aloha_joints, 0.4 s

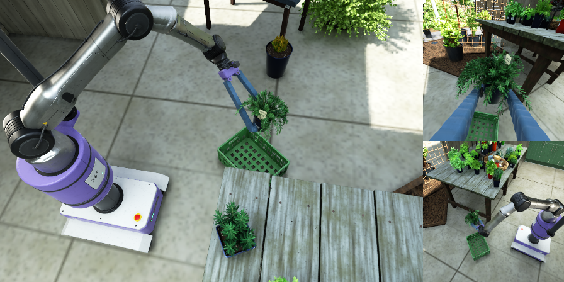R joints -45 59 83 113 -55 130, 858 389 721, 61 -45 -65, -59 -81 1, 80. Torso joints 24. Camera 861 -366 1888, -16 46 -87, 98 20 -8
[-0.784, 1.028, 1.442, 1.965, -0.954, 2.272, 0.42, 0.024]

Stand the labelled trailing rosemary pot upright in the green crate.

[-0.794, 1.138, 1.424, 1.825, -0.837, 2.346, 0.37, 0.024]
